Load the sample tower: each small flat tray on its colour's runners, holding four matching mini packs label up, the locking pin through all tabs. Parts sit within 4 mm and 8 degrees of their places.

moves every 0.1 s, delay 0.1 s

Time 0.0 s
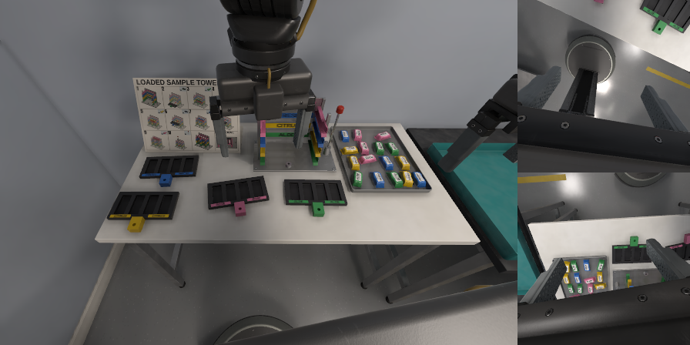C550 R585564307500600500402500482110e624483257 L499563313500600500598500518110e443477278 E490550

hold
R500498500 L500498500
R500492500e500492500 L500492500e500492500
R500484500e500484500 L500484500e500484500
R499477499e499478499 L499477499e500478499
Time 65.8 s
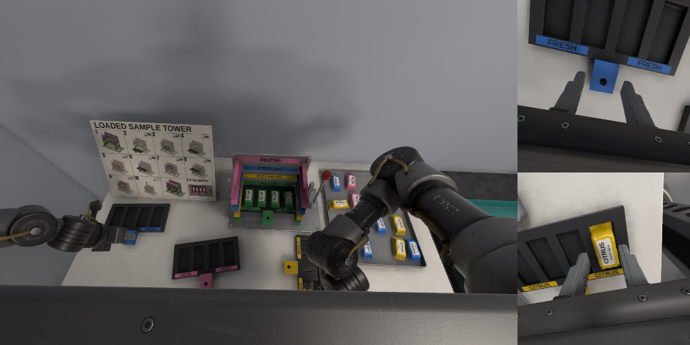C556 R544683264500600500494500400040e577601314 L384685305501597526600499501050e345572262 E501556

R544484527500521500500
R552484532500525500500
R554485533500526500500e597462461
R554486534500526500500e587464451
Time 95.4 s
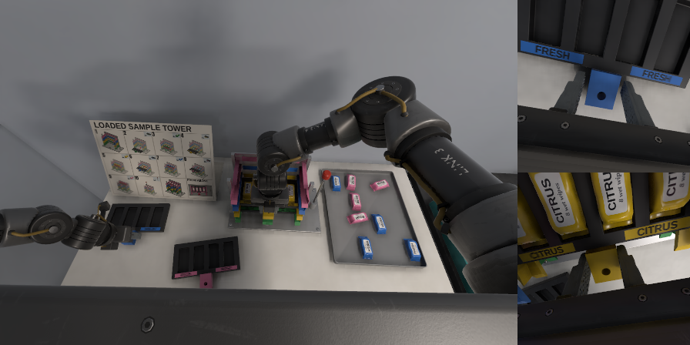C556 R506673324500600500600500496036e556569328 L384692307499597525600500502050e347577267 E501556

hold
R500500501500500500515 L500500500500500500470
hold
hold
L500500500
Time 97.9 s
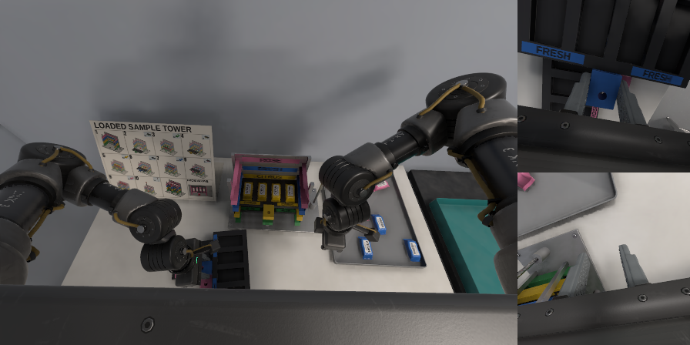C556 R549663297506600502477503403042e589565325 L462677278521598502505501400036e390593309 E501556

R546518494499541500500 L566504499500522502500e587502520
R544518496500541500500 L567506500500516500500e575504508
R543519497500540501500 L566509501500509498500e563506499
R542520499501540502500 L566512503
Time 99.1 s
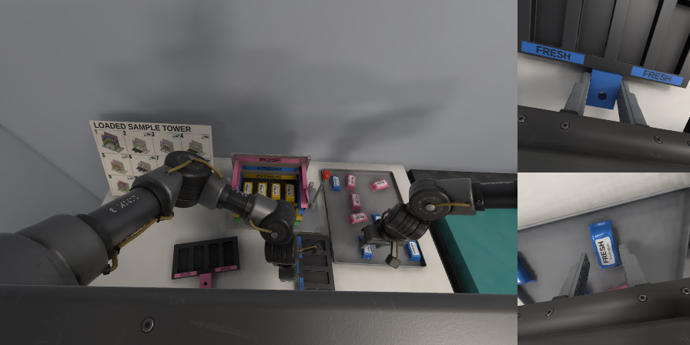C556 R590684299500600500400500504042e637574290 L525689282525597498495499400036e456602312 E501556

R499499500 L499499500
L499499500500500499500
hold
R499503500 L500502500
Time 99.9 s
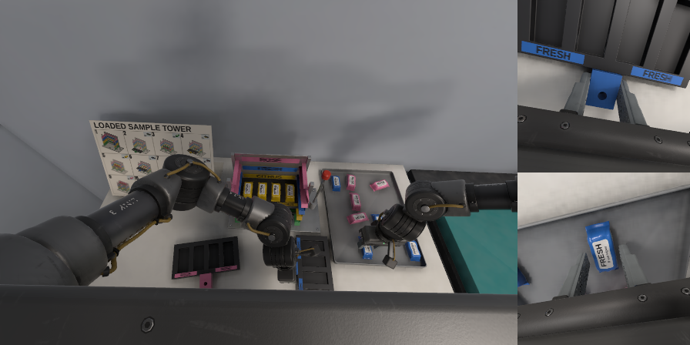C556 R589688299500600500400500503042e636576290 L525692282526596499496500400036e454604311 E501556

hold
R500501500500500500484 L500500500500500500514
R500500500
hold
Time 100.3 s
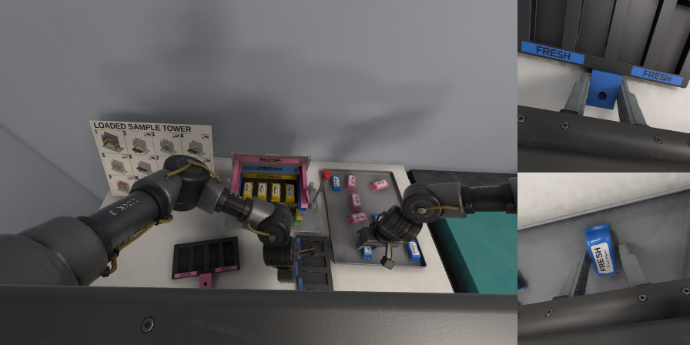C556 R589690299500600500400500503042e635578291 L525692282526597499496500400036e454605311 E501556

hold
hold
hold
R500494500 L499494500
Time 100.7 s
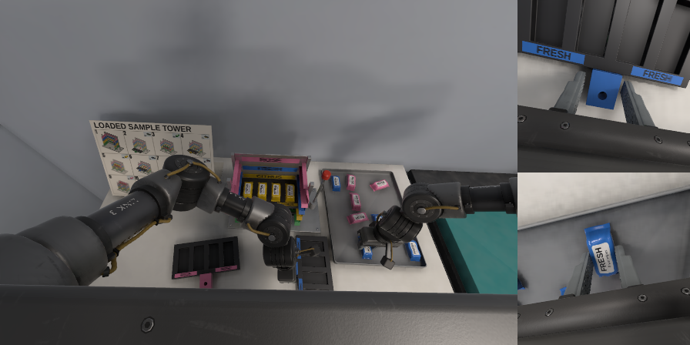C556 R589690299500600500400500503031e635578291 L525692282526597499496500400050e454605311 E501556

R500485500 L496485500
R498478498500499500500 L492478500500502500500
R495477495500496500500 L487477500500504500500
R486478489500488499500e497491508 L477479500500511500500
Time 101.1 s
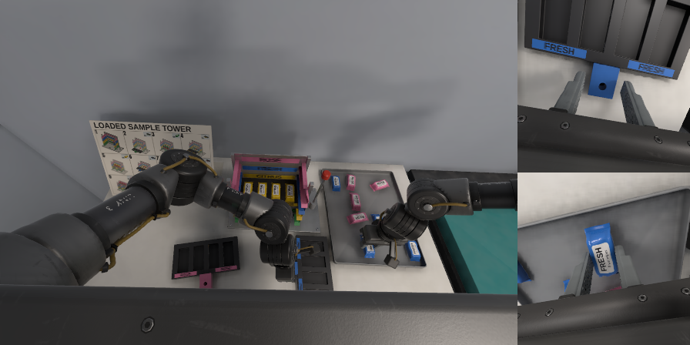C556 R589684299500600500400500502031e636575290 L523685282526596499494500400050e453602313 E501556

R475481479500477499500e486496518 L463482500500520499500
R463483472499468499500e476506526 L449483499500528498500
R455487469499463499500e466519530 L440485498499533497500
R451493469500461499500e453528535 L438487498498535495500
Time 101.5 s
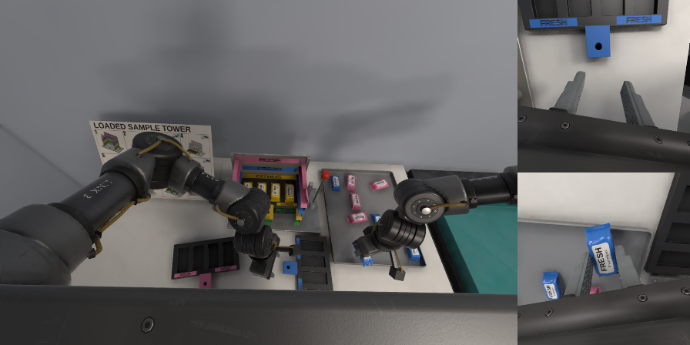C556 R577676290501600500405501467031e631574296 L506678282526596491464501407050e440595319 E501556

R450500470501460500500e440531538 L436490497496536493500
R453507471500460501500 L436496495494537493500
R455512469499459501500 L436504494492538493500e443484494
R460516467499460500500e426533520 L439512493491537495500
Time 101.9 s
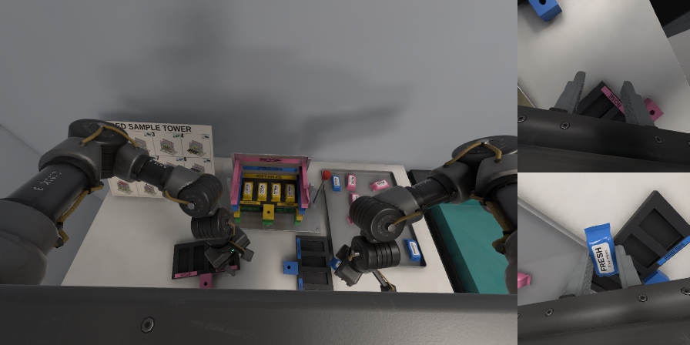C556 R558677277500600500438500421031e610586310 L481675280526593472423502436050e413588321 E501556

R464518467500461500500e427532512 L443519494492536496500
R471516472500466500500 L452520494493531498500
R479513478500474500500 L465518496495522500500
R488508486500484500500 L481511497497513501500e500507497
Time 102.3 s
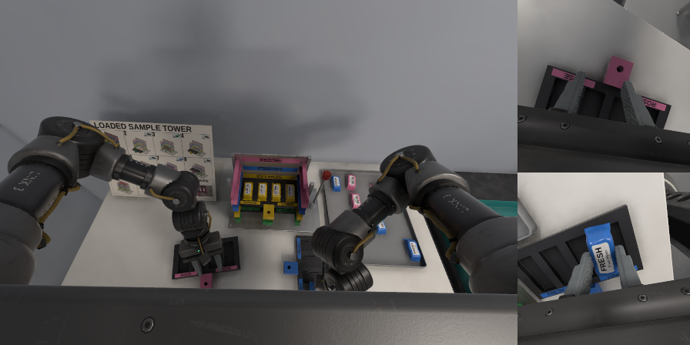C556 R545684265500600500486500401031e582599314 L459682277512587453403502478050e402585319 E501556

L492505499
hold
R500500500
hold
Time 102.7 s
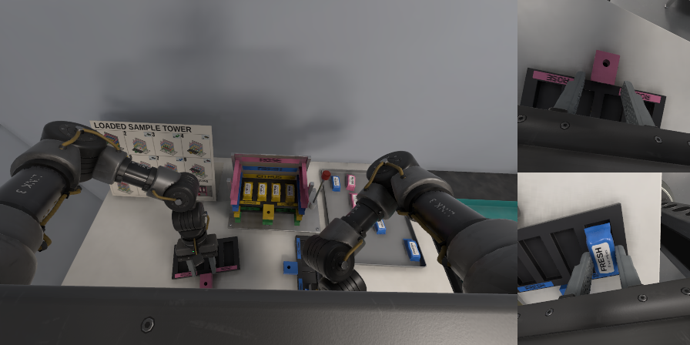C556 R542685263500600500496500400031e575603313 L455684277508586450401501485050e401587318 E501556

R499501500
R500505501500499500500
R500509501
R500511501
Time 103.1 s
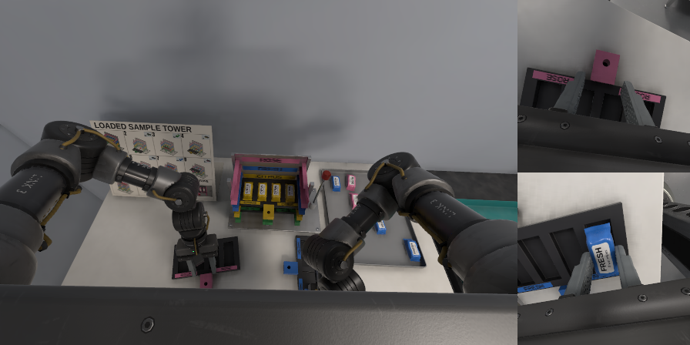C556 R542687263500600500497500400031e576603313 L455684277508587451401501485050e402587318 E501556

R501511501
hold
R500502500500499500514
R499500500500499500509
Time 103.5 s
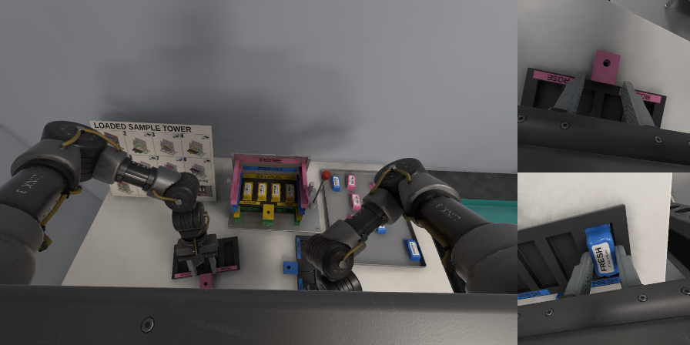C556 R542690263500600500497500400031e580606310 L455684277508587451401500485050e401587318 E501556

hold
R500500500
R501499499
R500493499
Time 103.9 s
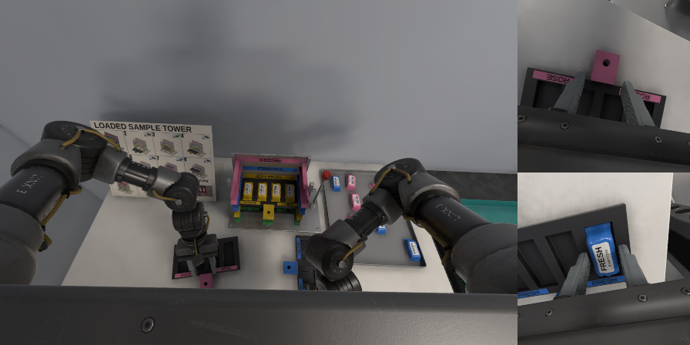C556 R542690263500600500497500400040e580606310 L455684277508587451401501485050e402587318 E501556

R500487500
R500486500
R501489501500501500500
R507489505500504500500
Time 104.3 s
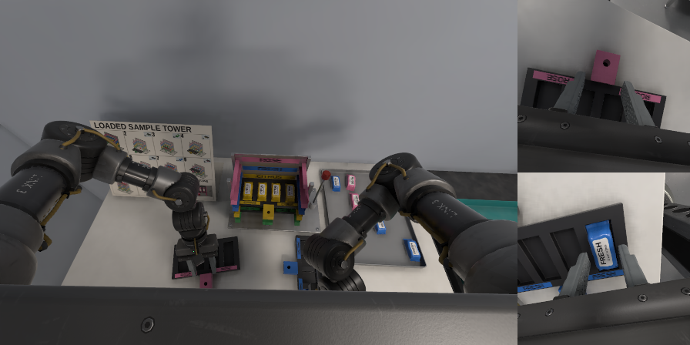C556 R542686263500600500497500400040e577604312 L455684277508587451401501485050e402587318 E501556

R516487510500507500503
R532487520500514500500
R545487529500521500500
R552488535500525500500 L501500500
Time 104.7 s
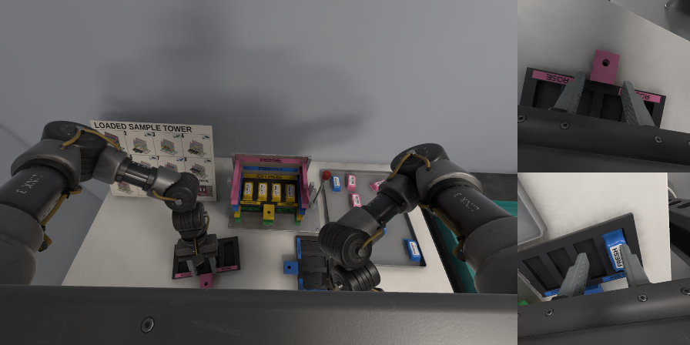C556 R552680269500600500482500402043e587597314 L455684277508587451401501485050e402587318 E501556

R553488536500527501500
R554490538500529501500e580457458
R552492538500530501500 L499500499
R550495540500533500500
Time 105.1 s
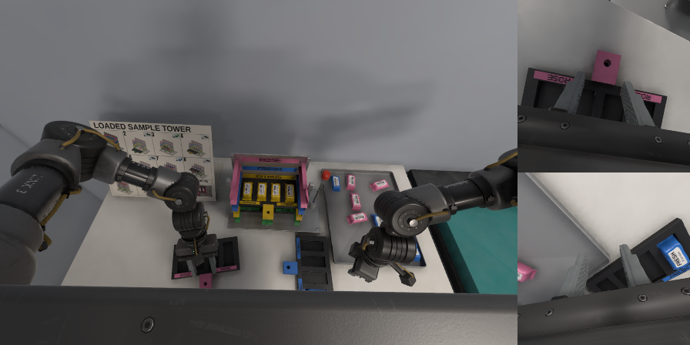C556 R573676284500600500446500416043e623580301 L455684277508587451401500485050e401586318 E501556

R549499542500535500500
R548506544500536500500
R545511546500536500500
R540516547500535500500e502497498
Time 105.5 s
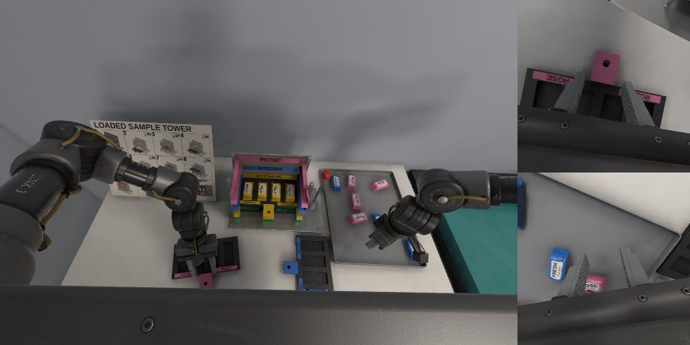C556 R593677302499600500412499452043e640570287 L455684277508587451401501485050e401586318 E501556

R535518545500533499500
R525516536500526499500
R516512525500517500500
R508506512501508500500
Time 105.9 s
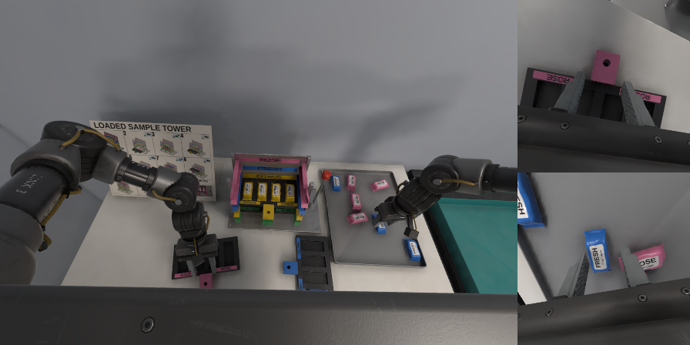C556 R606684318499600499400499493043e639571288 L455684277508587451401500485050e401586318 E501556

R503502503
hold
R499500500
R499500500500500500500
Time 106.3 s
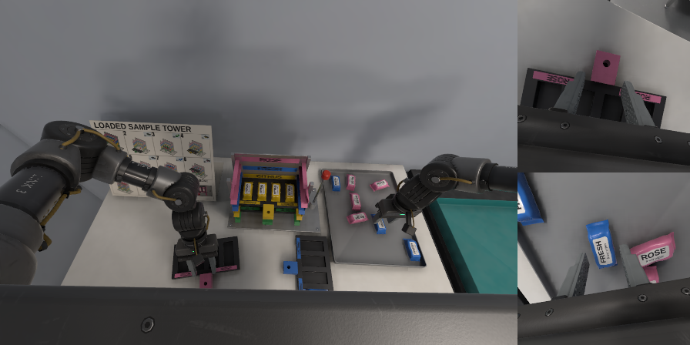C556 R607685321499600500400499497043e638572289 L455684277508587451401500485050e401587318 E501556

R500506500
R501515500500501499500
R500517500
R500510500
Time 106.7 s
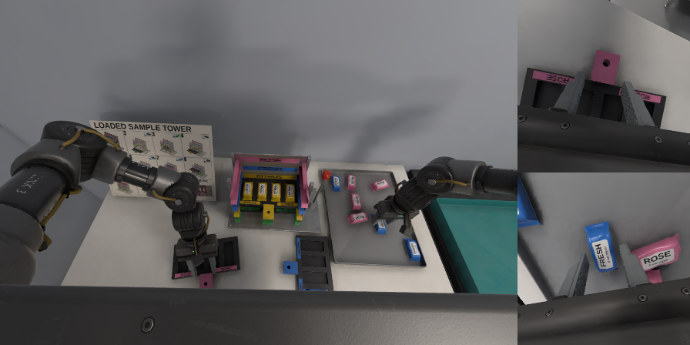C556 R607689321500600500400500498043e637574289 L455684277508587451401500485050e401586318 E501556

R501503500500500500483
hold
hold
hold
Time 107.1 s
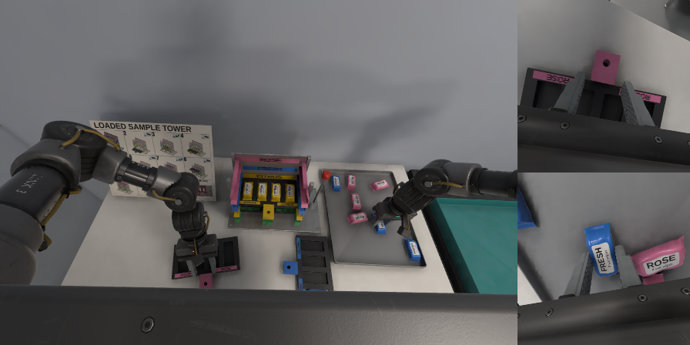C556 R607690321500600500400500498031e636576290 L455684277508587451401500485050e402586318 E501556

R499494500
R499485500500500500494
R497478498500499500500
R493476495500495500500
R483477488500488500500
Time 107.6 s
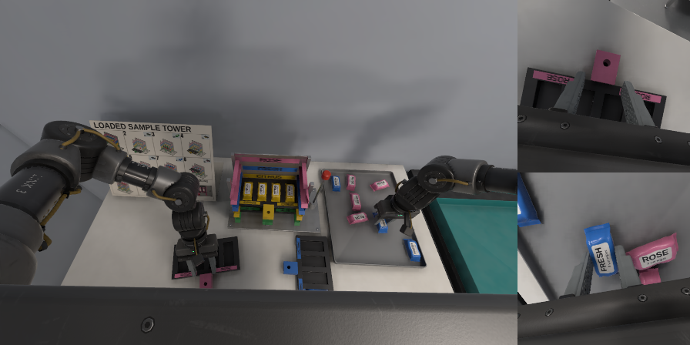C556 R606685320500600500400500497031e638573288 L455684277508587450401500485050e401586318 E501556

R470478479500479500500e500487505
R459482471500471500500
R453484467500467500500
R450488465499466500500
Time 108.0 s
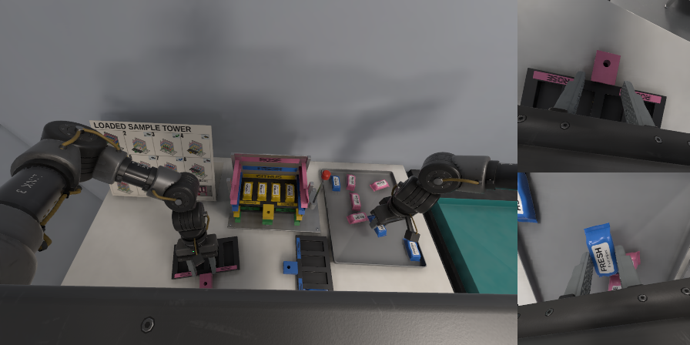C556 R595676313500600501404500470031e638568290 L455684277508587451401500485050e401586318 E501556

R449493465499466500500
R450499465499467500500
R450505466500467500500e457521535
R450510466500467500500
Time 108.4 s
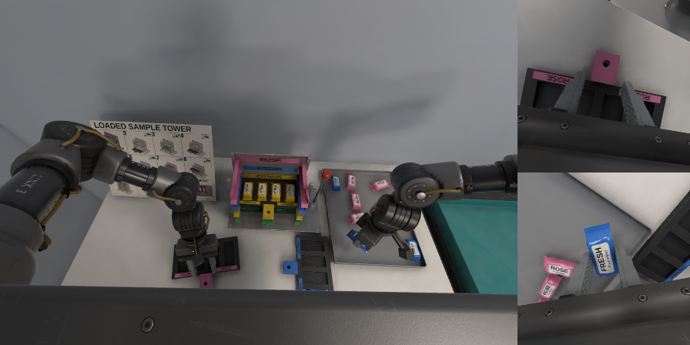C556 R575673298500600500430500429031e629573300 L455684277508587451401500485050e401586318 E501556

R450515466499468500500
R452518468499470500500
R454521470500472500500
R462520474500476500500
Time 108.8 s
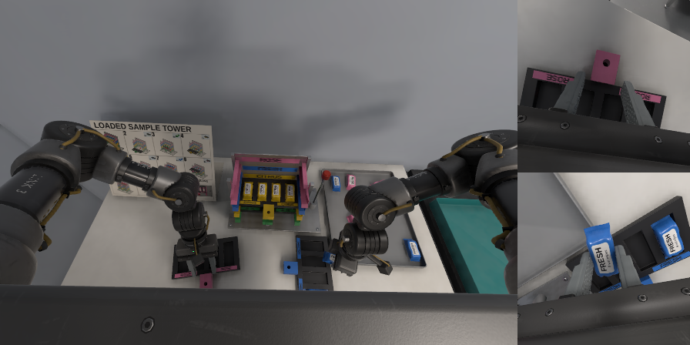C556 R555679284500600499468500405031e605586312 L455684277508587451401500485050e402586318 E501556

R472515480500482500500
R484509489500490500500
R493504495500496500500
hold
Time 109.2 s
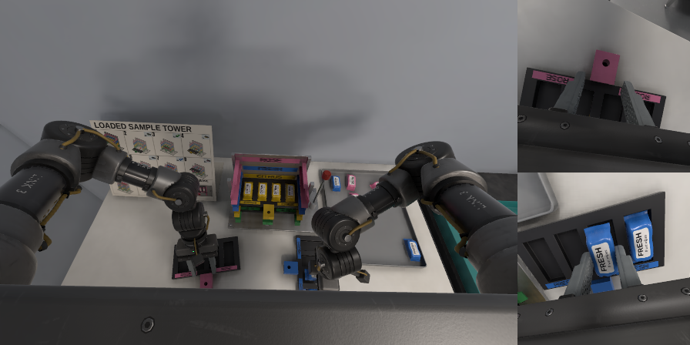C556 R543685276501600500495500400031e587596314 L455684277508587451401501485050e402587318 E501556

hold
hold
R500504500500499500500
R501509500
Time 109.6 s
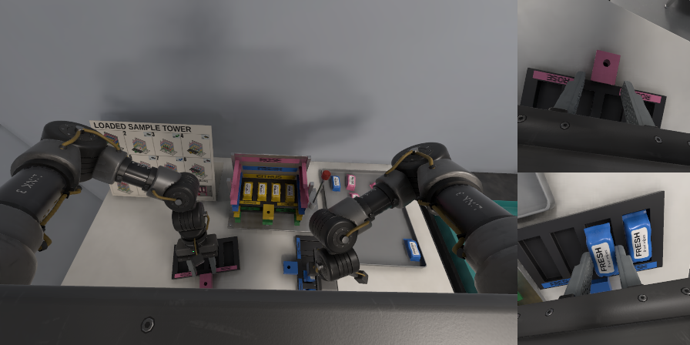C556 R542685275501600500495500400031e586597314 L455684277508587451401500485050e401587318 E501556

R501511500
R501510500
R501506499
R500502500501499500515
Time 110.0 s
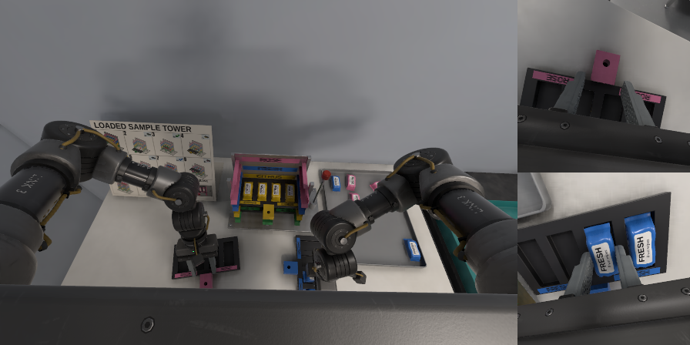C556 R543689275501600500496500400031e588599312 L455684277508587451401500485050e401587318 E501556

R500500500500499500509
R500500500500500500500
R500500500
hold
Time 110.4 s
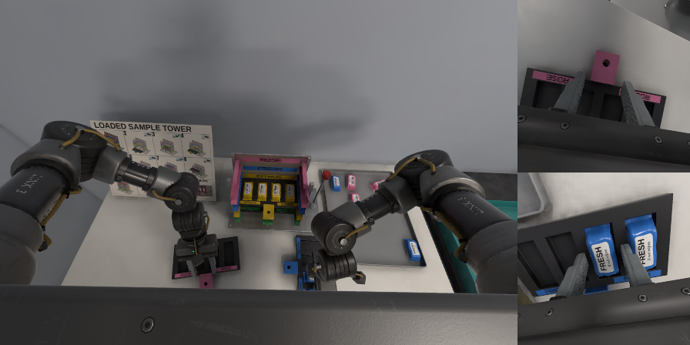C556 R543690276501600500497500400044e589600312 L455684277508587451401501485050e402587318 E501556

hold
R500499500
R500493500e497494505
R500487500e494490508
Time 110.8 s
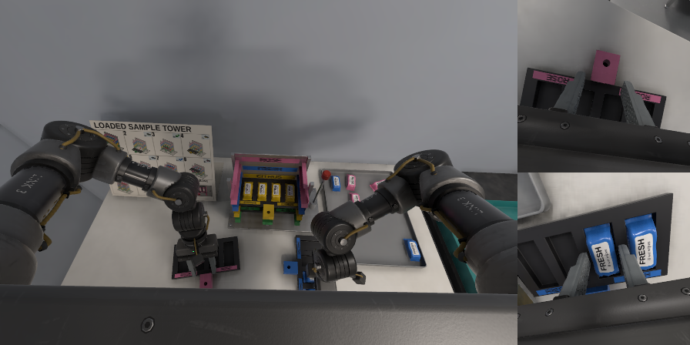C556 R543690275501600500497500400040e589600312 L455684277508587451401500485050e401587318 E501556

R500486500e494490508
R501489500e496492506
R505487506500497500500
R511483514500493499503
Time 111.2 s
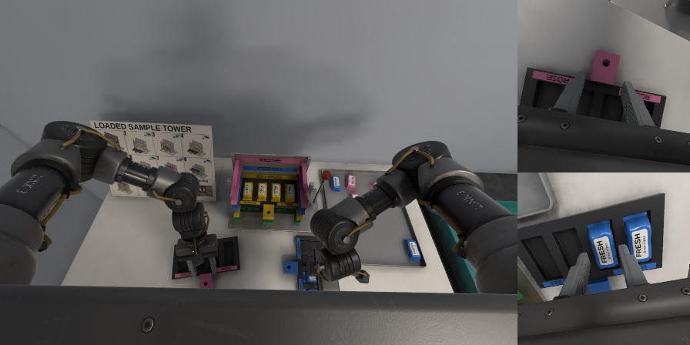C556 R543685276500600500497500400040e587596315 L455685277508587451401501485050e402587318 E501556

R522479529501487498500
R531478540501482497500
R535478548501478497500
R536480551501477498500
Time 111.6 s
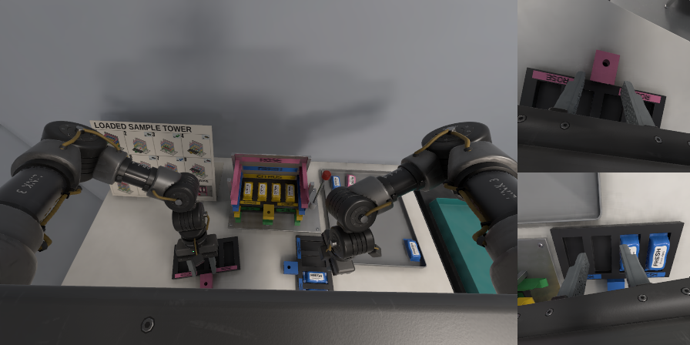C556 R553676289503600502518501402043e597585317 L455685277508587451401501485050e402587318 E501556

R535484553501475499500e544463487
R534489554501473499500
R532496556500472500500
R529502557499471501500
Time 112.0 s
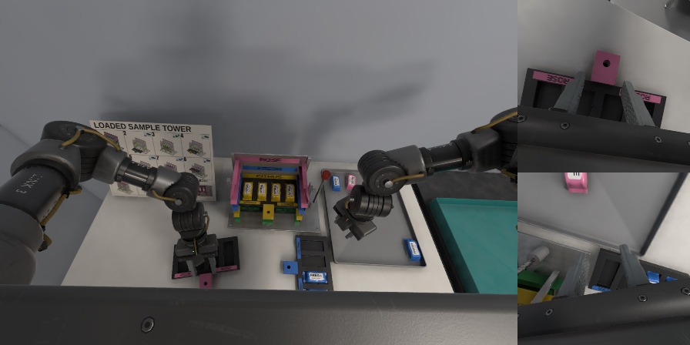C556 R567670311504600504552501414043e614569313 L455684277508587451401500485050e401586318 E501556

R526508558498469502500
R521513559498468502500e496495504
R514517559499469501500e481499514
R508518561499469501500
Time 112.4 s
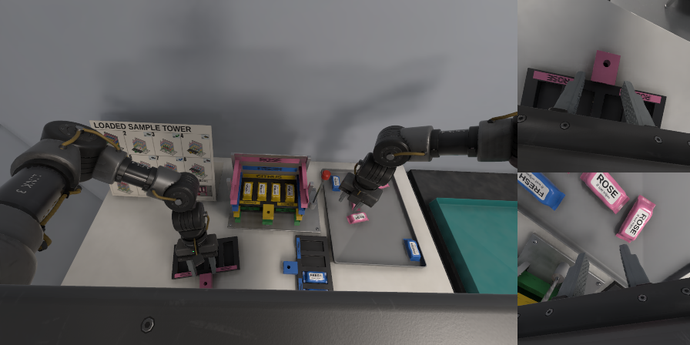C556 R576674335500600501583501444043e619566310 L455684277508587451401500485050e401587318 E501556

R501519559499470500500
R497519556500471500500
R495517544501477499500
R496512529501485499500
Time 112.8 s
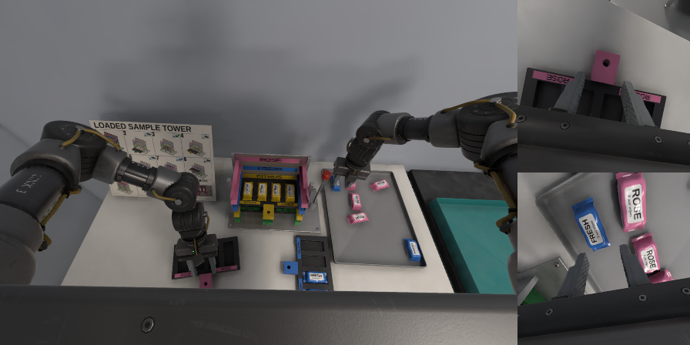C556 R577682359499600500598501482043e603569319 L455684277508587451401500485050e402586318 E501556

R497506514501492499500
R499502504
hold
hold
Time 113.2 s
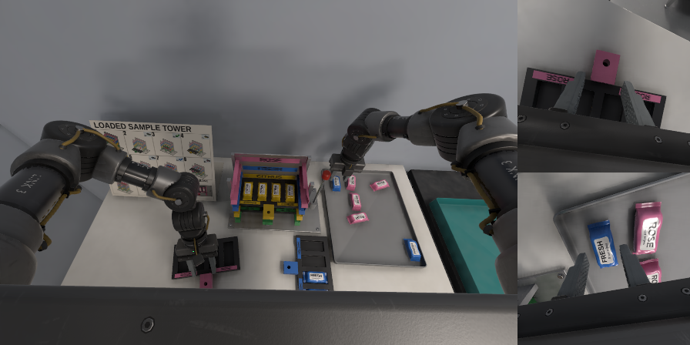C556 R576684364500600500600500492043e595573322 L455684277508587451401501485050e402586318 E501556

hold
R500506499500501500500
R500512498499501500500
R500515498
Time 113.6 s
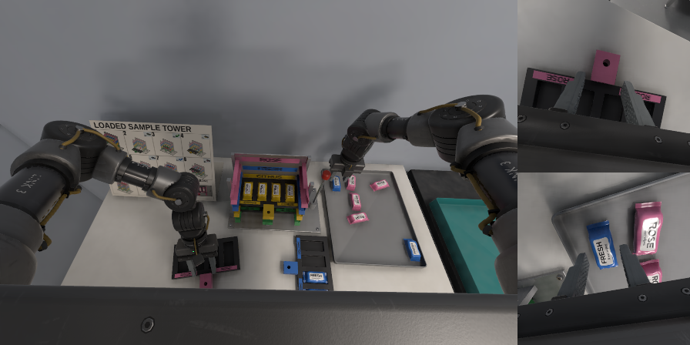C556 R576686364500600500600500491043e594573322 L455684277508587451401501485050e402586318 E501556

R500513499
R499508499
R500503500500500500483
hold
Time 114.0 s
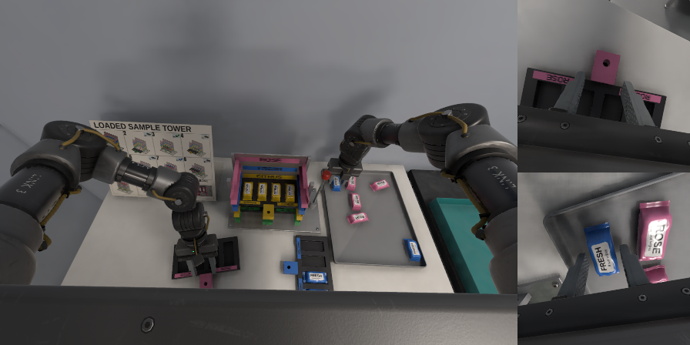C556 R576690364500600499600500491043e592577321 L455684277508587451401500485050e401586318 E501556

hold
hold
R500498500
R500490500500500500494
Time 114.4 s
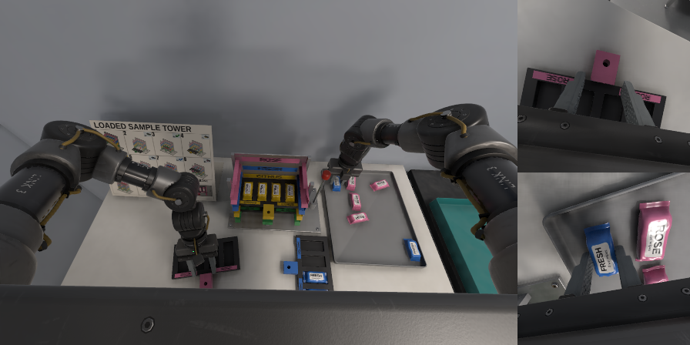C556 R576690364500600499600500491031e592578321 L455684277508587451401500485050e401586318 E501556

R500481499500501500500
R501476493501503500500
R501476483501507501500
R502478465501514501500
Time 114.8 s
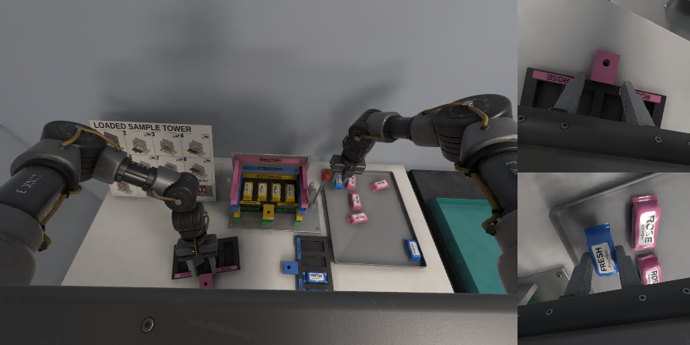C556 R576683362500600500599500488032e596572321 L455684277508587450401501485050e402586318 E501556

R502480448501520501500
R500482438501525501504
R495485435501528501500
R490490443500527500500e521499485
